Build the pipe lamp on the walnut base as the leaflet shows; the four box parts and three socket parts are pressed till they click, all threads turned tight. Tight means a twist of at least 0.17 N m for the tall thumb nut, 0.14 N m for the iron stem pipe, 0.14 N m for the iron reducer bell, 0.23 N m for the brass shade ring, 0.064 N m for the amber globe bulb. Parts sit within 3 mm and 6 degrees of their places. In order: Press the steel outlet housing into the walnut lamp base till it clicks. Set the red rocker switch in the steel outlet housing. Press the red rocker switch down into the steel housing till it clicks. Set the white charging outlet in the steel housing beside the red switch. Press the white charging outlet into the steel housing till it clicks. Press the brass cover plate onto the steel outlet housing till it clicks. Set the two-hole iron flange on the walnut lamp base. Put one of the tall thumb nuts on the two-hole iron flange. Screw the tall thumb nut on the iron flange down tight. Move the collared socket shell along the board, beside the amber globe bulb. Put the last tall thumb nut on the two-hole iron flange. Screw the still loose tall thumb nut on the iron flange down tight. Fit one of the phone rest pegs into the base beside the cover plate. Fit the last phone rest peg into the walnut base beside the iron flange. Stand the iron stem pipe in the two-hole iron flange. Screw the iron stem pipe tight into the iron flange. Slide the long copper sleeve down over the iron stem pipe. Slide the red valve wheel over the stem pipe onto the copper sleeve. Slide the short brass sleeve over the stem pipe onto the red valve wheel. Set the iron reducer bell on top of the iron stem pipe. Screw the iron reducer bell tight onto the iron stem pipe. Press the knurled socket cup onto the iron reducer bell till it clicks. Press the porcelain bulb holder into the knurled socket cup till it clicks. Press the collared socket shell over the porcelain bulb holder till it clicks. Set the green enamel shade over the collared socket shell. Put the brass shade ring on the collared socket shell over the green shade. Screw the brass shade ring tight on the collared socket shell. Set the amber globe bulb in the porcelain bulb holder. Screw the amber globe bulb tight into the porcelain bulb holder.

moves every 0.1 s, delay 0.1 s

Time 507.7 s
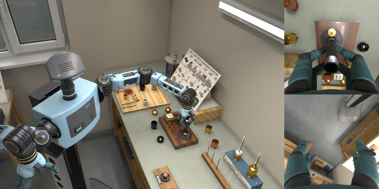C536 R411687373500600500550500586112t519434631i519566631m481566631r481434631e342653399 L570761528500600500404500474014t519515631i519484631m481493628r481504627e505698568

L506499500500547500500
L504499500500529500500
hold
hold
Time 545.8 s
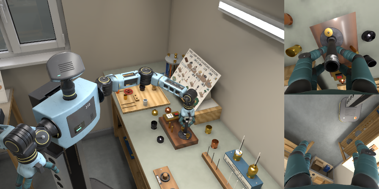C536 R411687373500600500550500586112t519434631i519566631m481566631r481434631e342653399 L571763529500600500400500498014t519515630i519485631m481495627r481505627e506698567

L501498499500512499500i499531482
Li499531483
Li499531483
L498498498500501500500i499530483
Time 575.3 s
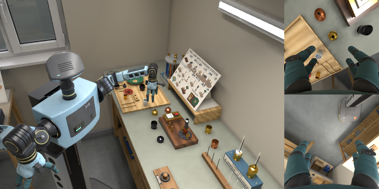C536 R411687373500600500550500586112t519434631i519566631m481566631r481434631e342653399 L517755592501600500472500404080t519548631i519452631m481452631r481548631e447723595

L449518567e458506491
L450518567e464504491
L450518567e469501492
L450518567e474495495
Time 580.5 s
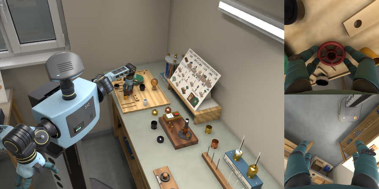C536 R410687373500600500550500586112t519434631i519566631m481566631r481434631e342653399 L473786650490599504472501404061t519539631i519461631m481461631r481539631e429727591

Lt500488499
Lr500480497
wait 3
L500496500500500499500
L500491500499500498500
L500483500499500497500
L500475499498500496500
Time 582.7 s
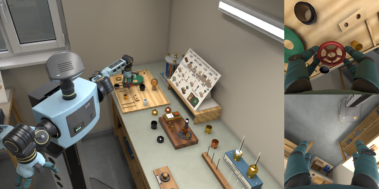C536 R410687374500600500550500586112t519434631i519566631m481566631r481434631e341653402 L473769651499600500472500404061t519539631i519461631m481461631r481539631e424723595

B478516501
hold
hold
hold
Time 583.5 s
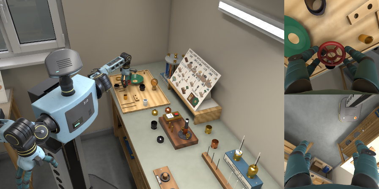C536 R407687381500600501550500587112t519434631i519566631m481566631r481434631e338653408 L469769659499600501472500404061t519539631i519461631m481461631r481539631e421723602

hold
hold
hold
hold
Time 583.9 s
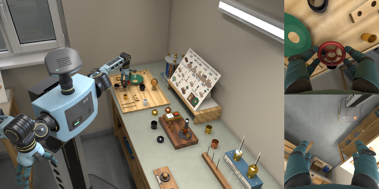C536 R407686383500600500550500587112t519434631i519566631m481566631r481434631e338653408 L469770661500600500472500404061t519539631i519461631m481461631r481539631e421723602

hold
hold
L505498493
L510496485
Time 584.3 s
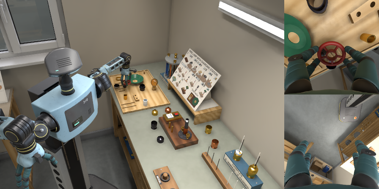C536 R407687383500600500550500587112t519434631i519566631m481566631r481434631e338653408 L469770660500600500472500404061t519539631i519461631m481461631r481539631e421723602

L518493475
L524491467
L531489457e502510496
L537487449e506512496
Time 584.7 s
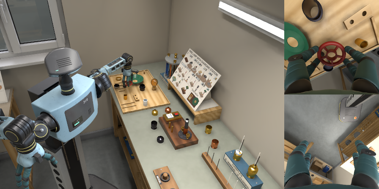C536 R407687383500600500550500587112t519434631i519566631m481566631r481434631e338653408 L475768652500600501472500404061t519539631i519461631m481461631r481539631e420724600

L543485441e511512497
L547483437e517510500
L549483434e523509502
L549483433e528508503
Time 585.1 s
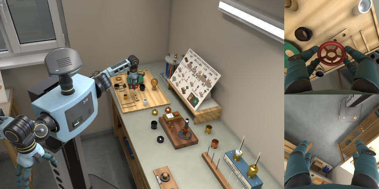C536 R407687383500600500550500587112t519434631i519566631m481566631r481434631e338653408 L489763633499600501472501404061t519539631i519461631m481461631r481539631e424728600

L549483433e532501507
L548483434e535492511
L548483433e541489511
L548483434e544482512
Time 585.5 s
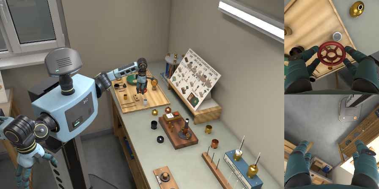C536 R407687383500600500550500587112t519434631i519566631m481566631r481434631e338653408 L503758614499600501472501404061t519539631i519461631m481461631r481539631e432728602

L548483433e550476511
L548483433e554474508
L548483433e559472503
L548482433e562468498
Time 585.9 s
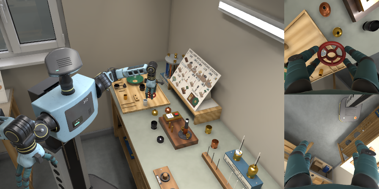C536 R407687383500600500550500587112t519434631i519566631m481566631r481434631e338653408 L519753593499600501472501404061t519539631i519461631m481461631r481539631e448721606

L548482433e564459493
L548482434
L548482434
L548482435
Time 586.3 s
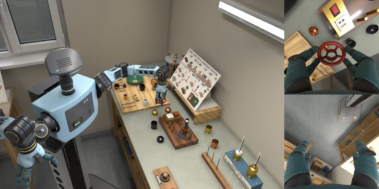C536 R407687383500600500550500587112t519434631i519566631m481566631r481434631e338653408 L537747568499600501472501404061t519539631i519461631m481461631r481539631e475703602

L548482435
L547482437
L545484439i501519497m501519497r501481497
L541487442i501519497m501519497r501481497
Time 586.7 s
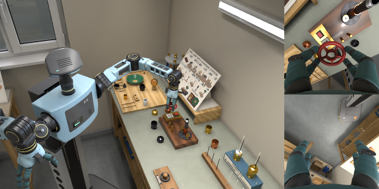C536 R407687382500600500550500587112t519434631i519566631m481566631r481434631e338653408 L551743550498600501472501404061t519539631i519461631m481461631r481539631e489685592

L537490448i501519497m501519497r501481497
L532493454i501519497m501519497r501481497e525482444
L526497463i501519497m501519497r501481497e519490453
L520501471i501519497m501519497r501481497
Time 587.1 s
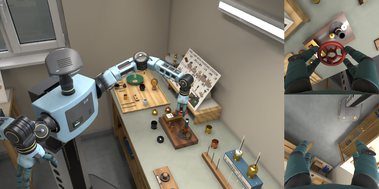C536 R407687382500600500550500587112t519434631i519566631m481566631r481434631e338653408 L564740532498600501472500404061t519539631i519461631m481461631r481539631e501675572

L512506482i501519497m501518497r501481497
L506509491i501519497m501518497r501481497
L502508498i501519497m501518497r501481497
Li501519497m501518497r501481497
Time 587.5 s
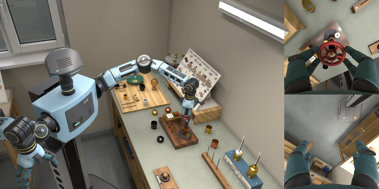C536 R407687382500600500550500587112t519434631i519566631m481566631r481434631e338653408 L570742524499600500472500404061t519539631i519461631m481461631r481539631e505674562

Li501519497m501518497r501481497
L499499500500500499500i501519497m501518497r501481497
Li501519497m501518497r501481497
Li502519497m502518497r502481497
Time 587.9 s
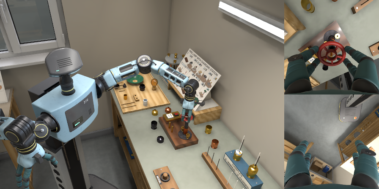C536 R407687382500600500550500587112t519434631i519566631m481566631r481434631e338653408 L570743524500600500472500404061t519539631i519461631m481461631r481539631e505674563

Li502519497m502518498r502481498
Li502519497m502518498r502481498
Li502519497m502518497r502481497
L498498502i502519497m502519497r502481497
Lt499489499i502519497m502519497r502481497
Li502519497m502518498r502481498
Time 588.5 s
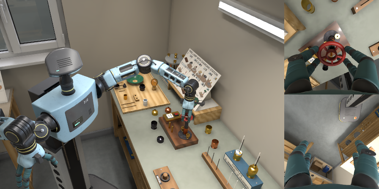C536 R407687382500600500550500587112t519434631i519566631m481566631r481434631e338653408 L570743524500600500472500404061t519539631i519461631m481461631r481539631e505674563

Li502519497m502518498r502481498
Li502519497m502519497r502481497
Li502519497m502519497r502481497
Li502519497m502519497r502481497
Li502519497m502519497r502481497
Li502519497m502519497r502481497
Li502519497m502519497r502481497
Li502519497m502519497r502481497
Li502519497m502519498r502481498
L499500500499500497500i502519497m502519498r502481498
L499501500499500492500i502519497m502519497r502481497e493492510
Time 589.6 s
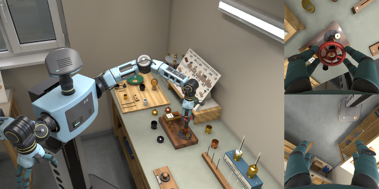C536 R407687382500600500550500587112t519434631i519566631m481566631r481434631e338653408 L570743524500600500472500404061t519539631i519461631m481461631r481539631e505674563

L499502499498500487500i502519497m502519497r502481497
L499502499497500483500i502519497m502519497r502481497
L498503498497500485500i502519497m502519497r502481497
L498503499498500490500i502519497m502519497r502481497
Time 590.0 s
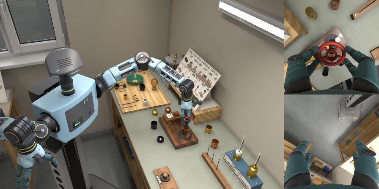C536 R407687382500600500550500587112t519434631i519566631m481566631r481434631e338653408 L570744524515599498473502404061t519539631i519461631m481461631r481539631e502672568

L499503500i502519497m502519497r502481497
L499503500i502519497m502519497r502481497
L499503500i502519497m502519497r502481497
Li502519497m502519497r502481497
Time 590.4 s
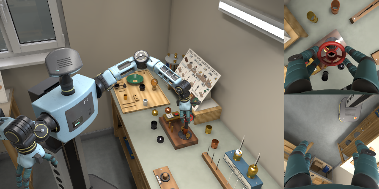C536 R407687382500600500550500587112t519434631i519566631m481566631r481434631e338653408 L570745524521598497473503404061t519539631i519461631m481461631r481539631e500672571

Li502519497m502519497r502481497
Li502519497m502519498r502481498
Li502519497m502519498r502481498
Li502519497m502519497r502481497
Li502519497m502519497r502481497
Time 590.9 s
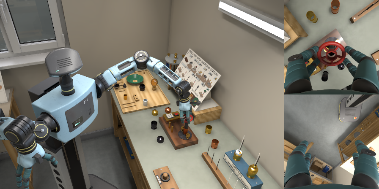C536 R407687382500600500550500587112t519434631i519566631m481566631r481434631e338653408 L570745524520598497473503404061t519539631i519461631m481461631r481539631e500672571

L499501500i502519497m502519497r502481497
L499503501499500499500i502519497m502519497r502481497
L501503500i502519497m502519498r502481498
L503502500i502519497m502519498r502481498
L504501500500500502500i502519497m502519497r502481497
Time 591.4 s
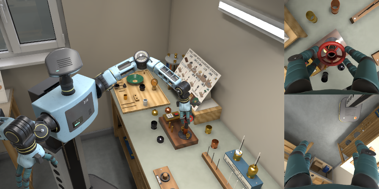C536 R407687382500600500550500587112t519434631i519566631m481566631r481434631e338653408 L571746524521598496473502404061t519539631i519461631m481461631r481539631e501672571

L503501500501500504500i502519497m502519497r502481497
L502501500502500508500i502519497m502519497r502480497
L502501500502500512500i502519497m502519497r502480497
L502501500502500514500i502519497m502519497r502480497
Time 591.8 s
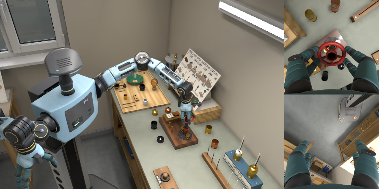C536 R407687382500600500550500587112t519434631i519566631m481566631r481434631e338653408 L571747524513599498472502404061t518539631i519461631m481461631r481539631e503673566

L501501500502500513500i502519497m502519497r502480497
L500501500501500509500i502519497m502519497r502480497
L499501500i502519497m502519497r502480497
Li502519497m502519497r502480497
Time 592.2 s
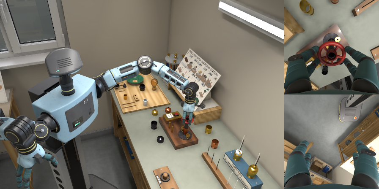C536 R407687382500600500550500587112t519434631i519566631m481566631r481434631e338653408 L572748523501600499472500404061t518539631i519461631m481461631r481539631e506675560

L498500501i502519497m502519497r502481497
Li502519497m502519497r502481497
Li501519497m502519497r502481497
Li501519497m502519497r501481497
Li501519497m501519497r501481497
L499504500i501519497m501519497r501481497
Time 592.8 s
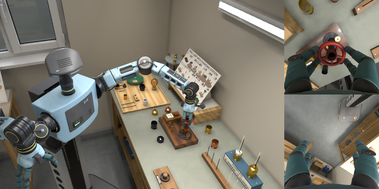C536 R407687382500600500550500587112t519434631i519566631m481566631r481434631e338653408 L571748524501600499472500404061t518539631i519461631m481461631r481539631e506675560

L499518500i501519497m501519497r501481497
L499532500i501519497m501519497r501481497
L499542500i501519497m501519497r501481497e507512487
L499540500500501500500i501519497m501519497r501481497e506507482
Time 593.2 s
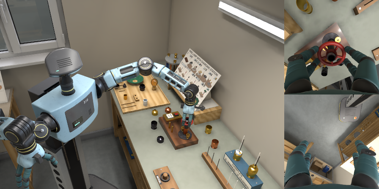C536 R407687382500600500550500587112t519434631i519566631m481566631r481434631e338653408 L571755523501600499473500404061t518539631i519461631m481461631r481539631e507678559

L499527501i501519497m501519497r501481497e504502485
Li501519497m501519497r501481497
Li501519497m501519497r501481497
Lt500489500i501519497m501519498r501481498
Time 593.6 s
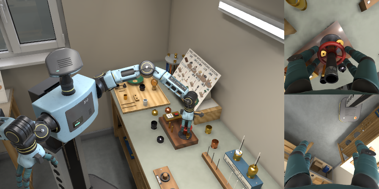C536 R407687382500600500550500587112t519434631i519566631m481566631r481434631e338653408 L572764523500600500472500404061t518539631i519461631m481461631r481539631e508679555

Li501519497m501519498r501481498
Lt500490500i501516498m501516498r501483498
Lt500496500i501507500m501507500r501493500
Lt500501499i500499500m500499500r500501500
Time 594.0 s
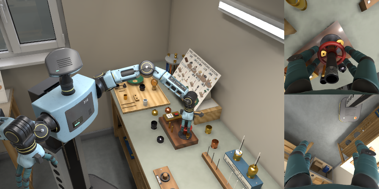C536 R407687382500600500550500587112t519434631i519566631m481566631r481434631e338653408 L572764523500600500472500404062t519539631i519461631m481461631r481540631e508679555

Lt500503499i500497500m500497500r500503500
Lt500504500i500495500m500495500r500504500
Lt500505500i500495500m500494500r500505500
Lm500496500
Lt500502500r500502500
